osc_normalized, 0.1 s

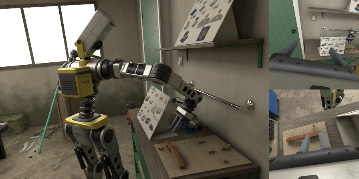R 118 -509 124, -40 46 -79, 77 64 -2, 31. L 403 257 519, 51 -80 -30, -86 -49 -14, 110. Base. Camera -710 -820 552, 82 53 -21, 53 -84 -9

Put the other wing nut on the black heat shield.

[-0.088, 0.084, -0.070, 0.010, -0.008, 0.117, 0.44, 0.000, 0.000, 0.000, 0.000, 0.000, 0.000, -1.00, 0.000, 0.000, 0.000]
